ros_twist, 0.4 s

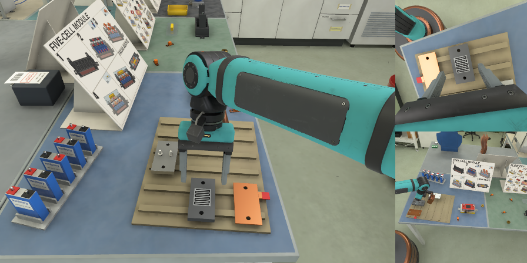R 347 -442 79, 6 33 -94, 98 -19 0, 77. Base. Camera 424 -61 541, -12 -75 -65, -99 14 2

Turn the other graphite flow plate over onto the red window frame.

twist: {linear: {x: 0.004, y: 0.014, z: -0.081}, angular: {x: 0.00, y: 0.00, z: 0.00}}
gripper: {position: 0.077}
cmd_vel: {linear: {x: 0.000, y: 0.000}, angular: {z: 0.000}}
